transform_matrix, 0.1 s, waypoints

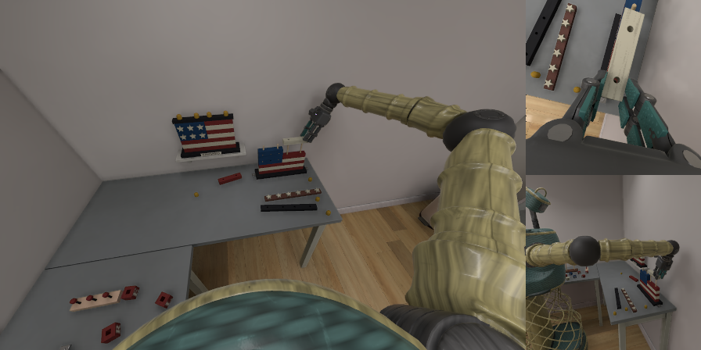R 871 -407 236, 1 42 -91, 100 -3 0, 30. Base. Head -12 44. Camera 131 -18 726, 71 -15 -69, -20 -98 0
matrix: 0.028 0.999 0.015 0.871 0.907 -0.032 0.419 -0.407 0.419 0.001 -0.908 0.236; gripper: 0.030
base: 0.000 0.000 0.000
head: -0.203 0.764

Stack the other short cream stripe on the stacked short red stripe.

matrix: 0.026 1.000 0.001 0.871 0.905 -0.024 0.426 -0.407 0.426 -0.011 -0.905 0.230; gripper: 0.000
base: -0.001 0.000 0.000
head: -0.198 0.762
